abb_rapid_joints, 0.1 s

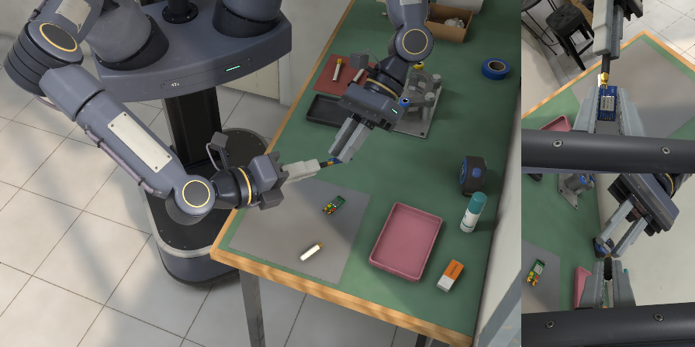R joints 11 72 25 64 38 61 -9, 584 64 158, -9 97 -22, 31 24 92, 8. L joints 20 43 11 95 46 38 37, 568 132 154, 34 -74 -58, -93 -15 -34, 19. Torso joints 505. Camera 1129 -208 863, -62 20 -76, 37 93 -5
T_ROB_R: MoveAbsJ [11.1,72.2,25.4,64.2,38.2,60.8,-9.4], vmax, fine, tool0;
T_ROB_R: g_MoveTo 8.4;
T_ROB_L: MoveAbsJ [20.1,42.6,11.3,94.6,45.9,37.9,37.5], vmax, fine, tool0;
T_ROB_L: g_MoveTo 18.9;
Set_torso [505.0];

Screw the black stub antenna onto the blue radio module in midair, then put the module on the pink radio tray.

T_ROB_R: MoveAbsJ [8.8,71.2,20.7,64.6,43.7,62.0,16.4], vmax, fine, tool0;
T_ROB_R: g_MoveTo 0.4;
T_ROB_L: MoveAbsJ [20.1,42.5,11.4,94.7,45.9,37.9,37.4], vmax, fine, tool0;
T_ROB_L: g_MoveTo 0.0;
